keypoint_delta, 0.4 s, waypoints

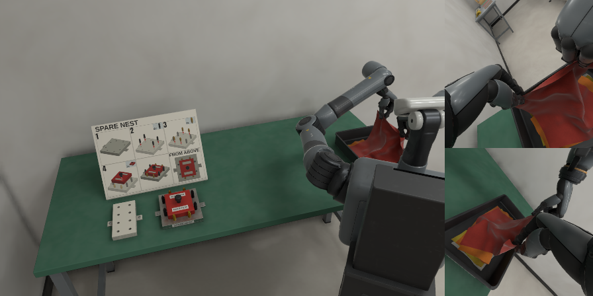R 678 794 1155, 13 99 5, -37 0 93, 0, tips 12 41 123, 24 49 124, 6 45 64, -14 43 57. L 648 787 1302, -14 99 -5, -96 -14 -23, 0, tips 15 -41 124, 24 -52 125, 6 -45 63, -14 -43 56. Base. Camera 1778, -3 58 82, 100 6 0

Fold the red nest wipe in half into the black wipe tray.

R498498499499501499499501499t506515495i498487494m500500500r500500500 L497497500500501500500501500t504484495i499516494m500500500r500500500 B500500500
